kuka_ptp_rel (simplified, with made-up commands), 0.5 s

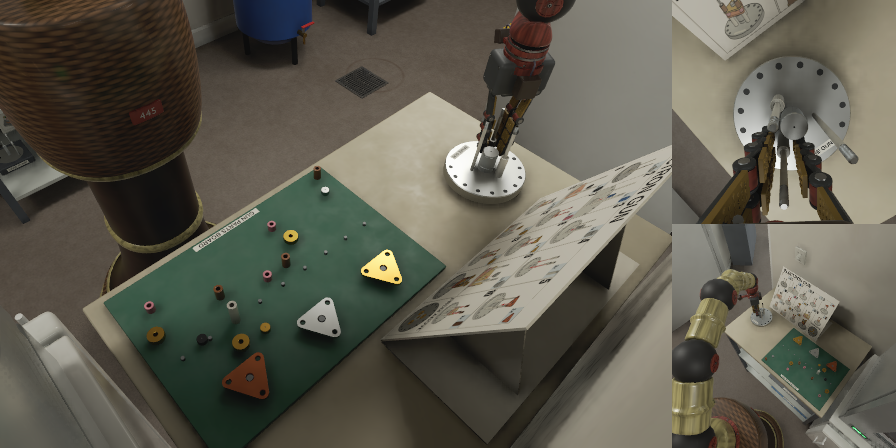R joints -37 58 23 51 0 48 69, 640 452 65, 0 -1 -100, -54 -84 1, 20. Torso joints 411. Base. Camera 935 -236 666, -45 44 -78, 68 73 2

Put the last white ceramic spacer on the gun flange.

PTP_REL {A1 0.00, A2 -0.09, A3 0.03, A4 0.09, A5 0.00, A6 -0.04, A7 0.00}
